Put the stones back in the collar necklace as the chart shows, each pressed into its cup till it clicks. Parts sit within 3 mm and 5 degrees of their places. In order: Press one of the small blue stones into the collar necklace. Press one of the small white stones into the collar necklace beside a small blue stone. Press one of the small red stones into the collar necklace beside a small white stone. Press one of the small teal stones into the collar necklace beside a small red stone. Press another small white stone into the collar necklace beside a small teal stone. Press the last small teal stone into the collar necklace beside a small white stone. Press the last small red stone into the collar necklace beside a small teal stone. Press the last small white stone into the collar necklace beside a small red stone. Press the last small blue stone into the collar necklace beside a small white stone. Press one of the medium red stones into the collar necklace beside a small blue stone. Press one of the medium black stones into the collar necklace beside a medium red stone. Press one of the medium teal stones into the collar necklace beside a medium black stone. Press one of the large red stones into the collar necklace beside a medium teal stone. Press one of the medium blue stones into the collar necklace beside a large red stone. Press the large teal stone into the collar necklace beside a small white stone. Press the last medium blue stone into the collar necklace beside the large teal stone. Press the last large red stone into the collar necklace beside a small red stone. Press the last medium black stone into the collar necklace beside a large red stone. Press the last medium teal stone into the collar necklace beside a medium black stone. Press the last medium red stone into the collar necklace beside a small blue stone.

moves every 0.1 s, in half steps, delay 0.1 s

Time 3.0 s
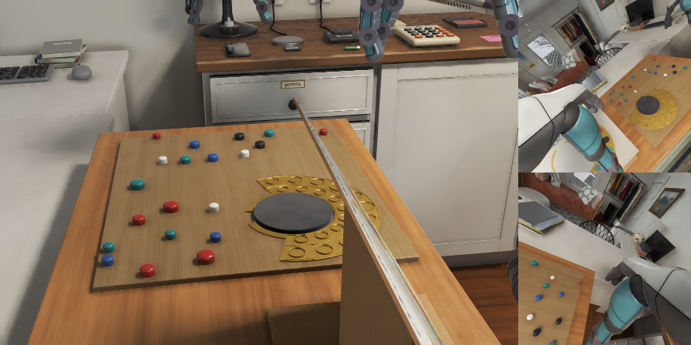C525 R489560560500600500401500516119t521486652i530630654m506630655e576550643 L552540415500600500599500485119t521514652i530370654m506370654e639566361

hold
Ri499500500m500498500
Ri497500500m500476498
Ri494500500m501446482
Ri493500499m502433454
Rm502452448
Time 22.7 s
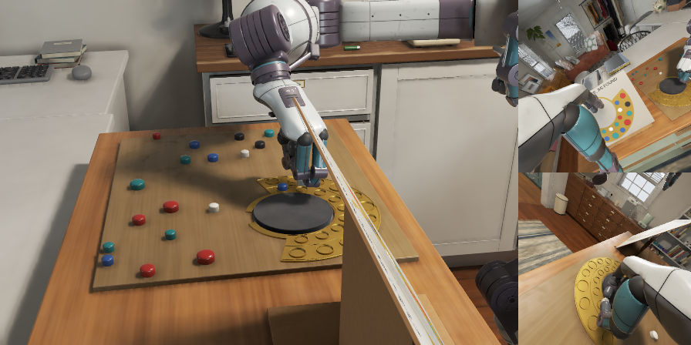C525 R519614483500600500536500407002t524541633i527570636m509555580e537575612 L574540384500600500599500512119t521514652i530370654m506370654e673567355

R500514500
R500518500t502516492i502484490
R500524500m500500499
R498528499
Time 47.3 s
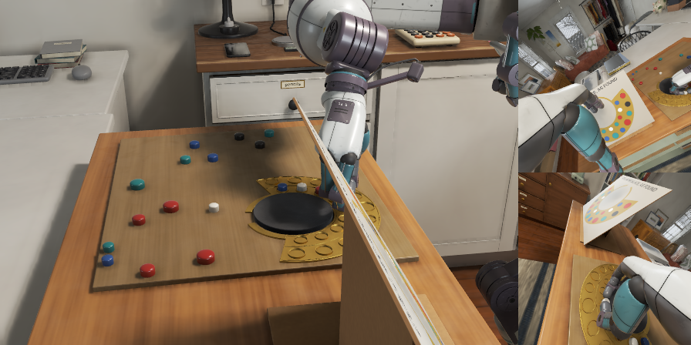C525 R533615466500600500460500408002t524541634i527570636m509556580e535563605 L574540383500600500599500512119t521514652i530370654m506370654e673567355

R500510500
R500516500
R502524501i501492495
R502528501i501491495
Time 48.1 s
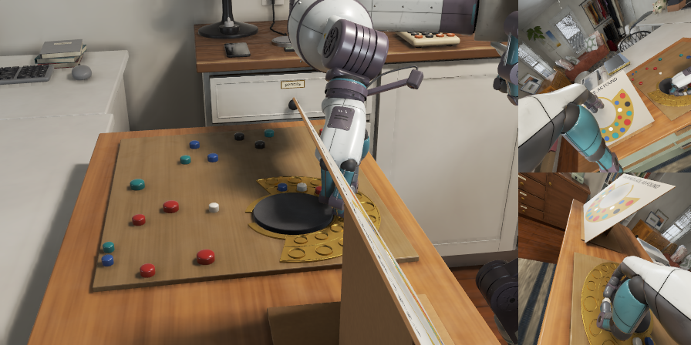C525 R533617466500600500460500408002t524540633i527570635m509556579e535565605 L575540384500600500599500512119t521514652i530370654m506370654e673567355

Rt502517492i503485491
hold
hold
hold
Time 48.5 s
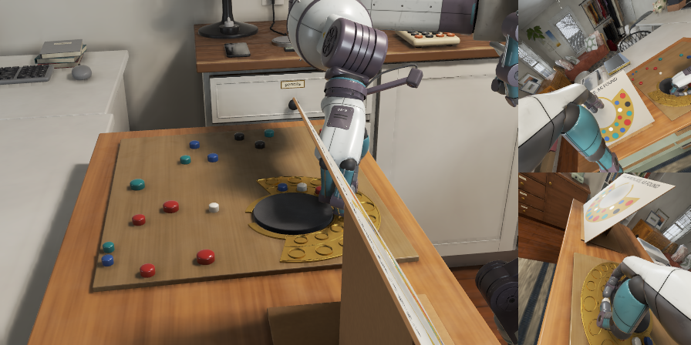C525 R533617466500600500460500408002t524541634i527570636m509556579e535564605 L574540384500600500599500512119t521514652i530370654m506370654e673567355

R500498500t501509497i501492496
R500496500t500500499i500499500
R500484500t500499500i500501500
R496470499
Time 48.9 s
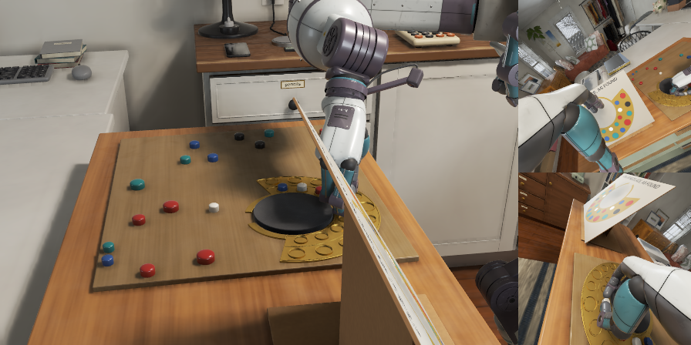C525 R533617466500600500460500408002t524540634i527570637m509556579e535564605 L574540383500600500599500512119t521514652i530370654m506370654e673567355

R477462494500502500500t500498500i500502499
R454464488500506500500t500496500i499506500m500499505
R425476480500510500500t500494500i499509500m500500507e497482481
R405488475500512500500t501492500i499511499m500500507
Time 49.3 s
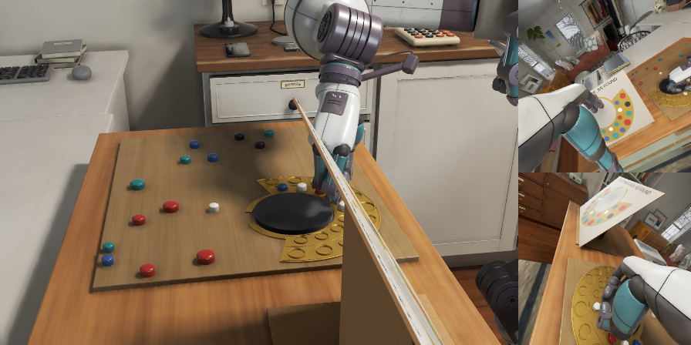C525 R529610465500600500458500409005t524539634i527573636m509555580e535561603 L574540384500600500599500512119t521514652i530370654m506370654e673566355

R394496472500512500500t500495500i499507499m500500507
R394498472499512502500t500498500m500499506e494504461
R393500474499512502500t500501500m500499505e494502459
R394500472499512502500m500500503e494504453
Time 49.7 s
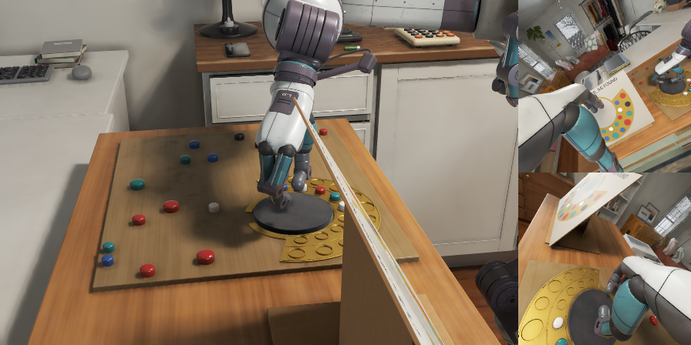C525 R509609459501600500451501413016t524532634i526583635m509555590e534560596 L574540383500600500599500512119t521514652i530370654m506370654e673566355

R394500472499512502500e495504449
R394500470499512504500e496502445
R394498472499514504500e497502441
R394500472499514502500e500506438
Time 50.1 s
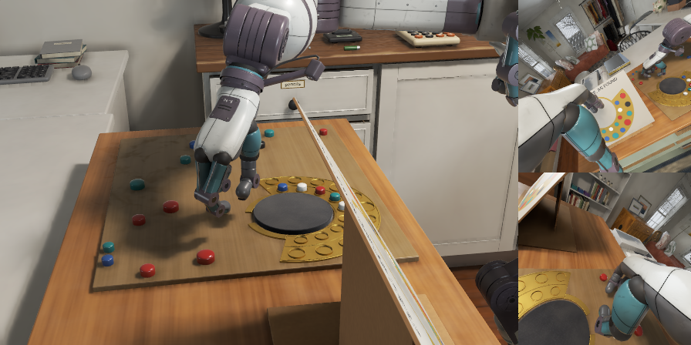C525 R488609454501600501445501417016t524533634i526583635m509555592e533560586 L574540383500600500599500512119t521514652i530370654m506370654e673566355

R394500472499512502500e500504428
R394500472499512504500e503504424
R394502472499512504500e506506415
R395502473499512504500e510504407
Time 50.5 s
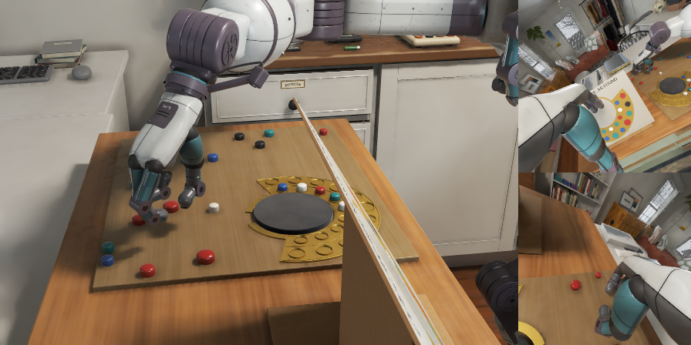C525 R467609449501600501438501422016t524533634i526583635m509555592e533561571 L574540384500600500599500512119t521514652i530370654m506370654e673566355

R410504474499512504500e513504410
R429508479499510504500e514506423
R457514489
R480520497
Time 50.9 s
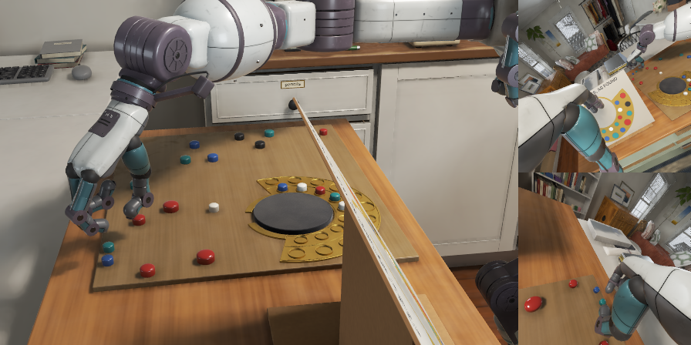C525 R449609444501600500432501427016t524533634i526583635m509555592e535562553 L574540383500600500599500512119t521514652i530370654m506370654e673566355

R494518500
R498512499
hold
hold
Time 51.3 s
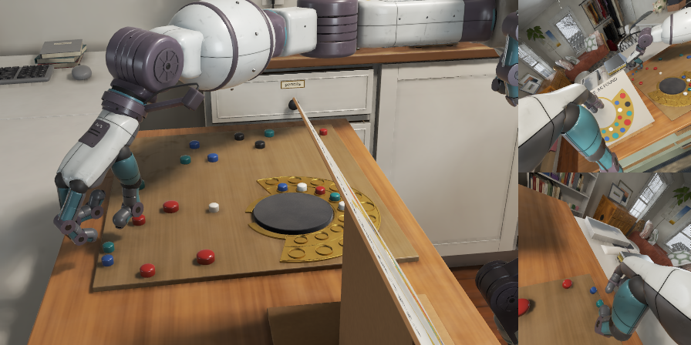C525 R446613443500600500432500427016t524533634i526583635m509555592e536564550 L574540384500600500599500512119t521514652i530370654m506370654e673567355

R500502500
hold
hold
hold
